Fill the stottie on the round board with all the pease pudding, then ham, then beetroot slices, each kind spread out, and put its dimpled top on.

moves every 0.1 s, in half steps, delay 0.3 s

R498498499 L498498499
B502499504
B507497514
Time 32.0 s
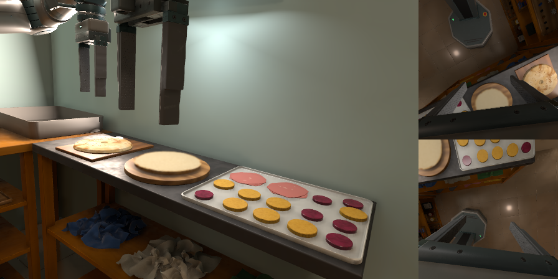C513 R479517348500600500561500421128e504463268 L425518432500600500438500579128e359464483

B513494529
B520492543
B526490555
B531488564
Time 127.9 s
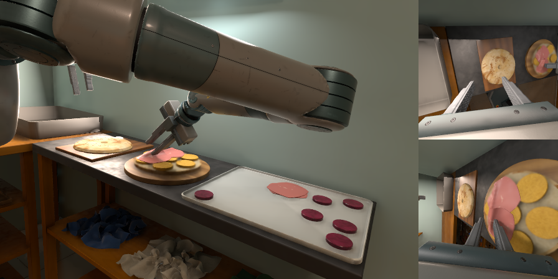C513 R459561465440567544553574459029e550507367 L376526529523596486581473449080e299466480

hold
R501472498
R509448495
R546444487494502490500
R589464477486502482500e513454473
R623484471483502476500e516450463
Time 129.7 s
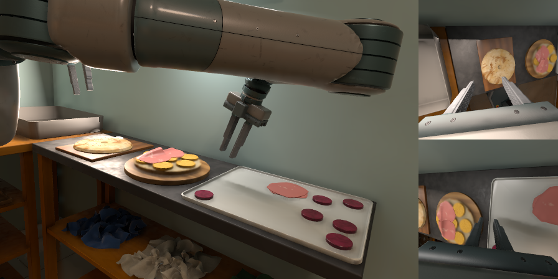C513 R522557450475595519574532440029e554491353 L376525529523596486581473449080e299466480

R629544467479502474500
R612538470483502476500e497502525
R587528478487500480500
R553516488493500488500
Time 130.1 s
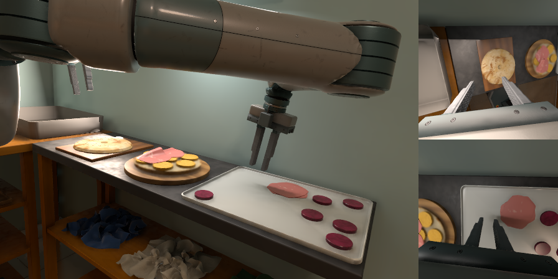C513 R546565444489599508576513437029e554491353 L376526529523596486581473449080e299466480

R523506493
hold
R499498497499500497500
R498498499
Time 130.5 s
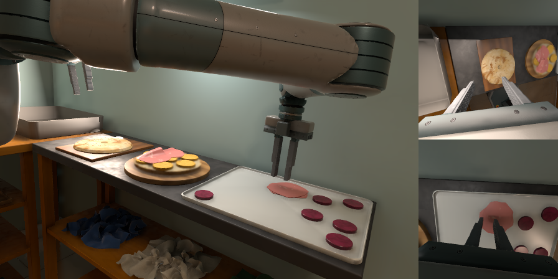C513 R560570441499600500577501436029e554492356 L376525529523596486581473449080e299466480

hold
R498502499
R498516499
R498530499
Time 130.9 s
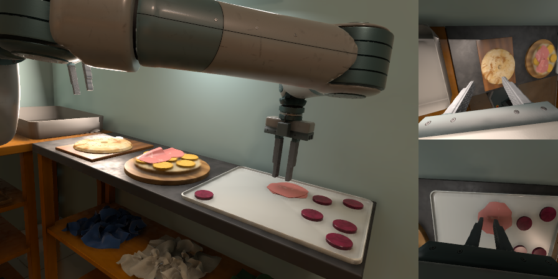C513 R561570441500600500577500436029e554492356 L376525529523596486581473449080e299466480

R497538501
R500534500
R500520500
R498508499
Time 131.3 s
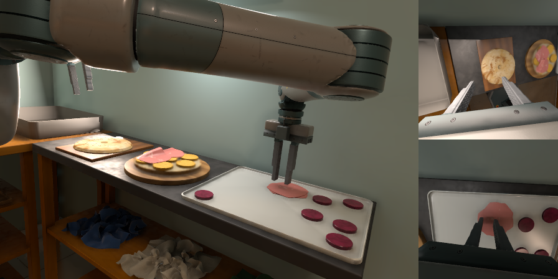C513 R560574441500600500577500436029e554493357 L376525529523596486581473449080e299466480

hold
hold
hold
R498502499500500500497
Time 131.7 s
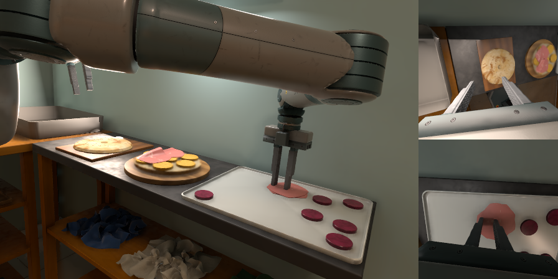C513 R561577441500600500577500436029e554494357 L376525529523596486581473449080e299466480

hold
R498502499500500500497
hold
R499502497500500500497
hold
R499502497500500500497
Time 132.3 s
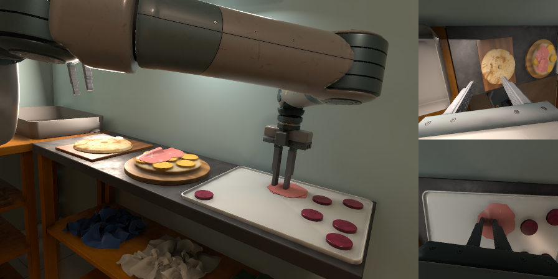C513 R561577441500600500577500436025e554494357 L376526529523596486581473449080e299466480

hold
R498502499500500500497
hold
R498502499500500500497
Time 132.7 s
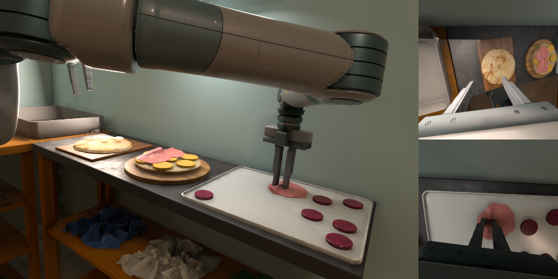C513 R561577441500600500577500436020e554494357 L376526529523596486581473449080e299466480

hold
R497502496500500500497
hold
R499502497500500500497
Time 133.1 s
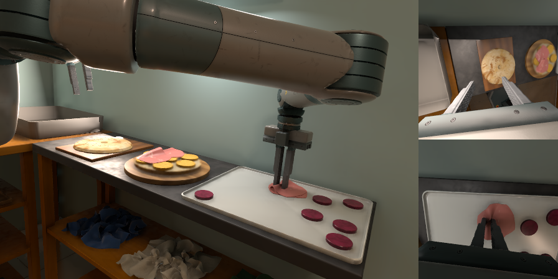C513 R561577441500600500577500436015e554494357 L376525529523596486581473449080e299466480

hold
R499502497500500500497
hold
R496502498500500500497
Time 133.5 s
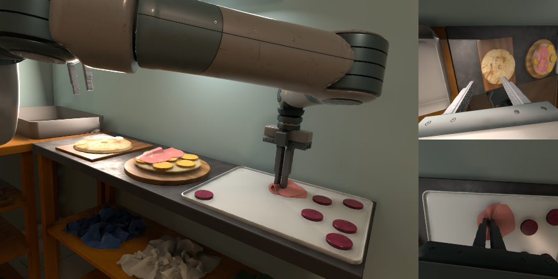C513 R561577441500600500577500436010e554494357 L376525529523596486581473449080e299466480

hold
R498494499
R498480499
R498454499
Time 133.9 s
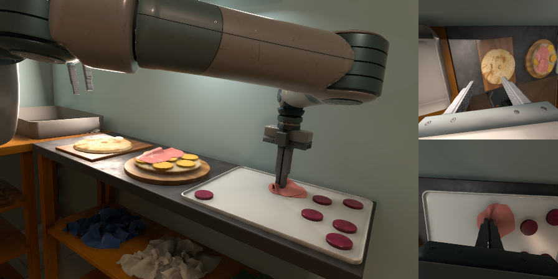C513 R561577441500600500577500436003e554494357 L376525529523596486581473449080e299466480

R496426498500500500507
R489408499
R474402503
R455408509
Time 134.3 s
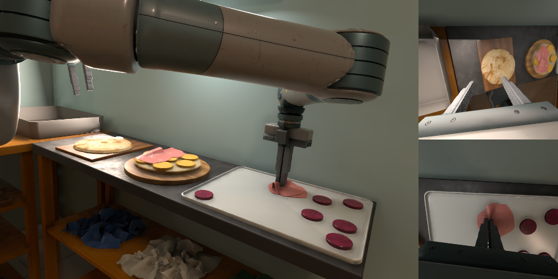C513 R561574441500600500577500436003e554493357 L376526529523596486581473449080e299466480

R434420517e497470525 Le509502504
R426436520
R431452518
R450468511
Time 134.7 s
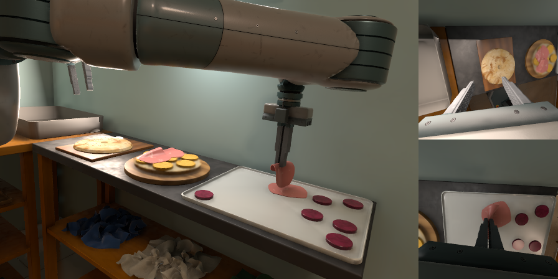C513 R557559442500600500577500436004e554489356 L376525529523596486581473449080e299466480

hold
hold
hold
R498498499
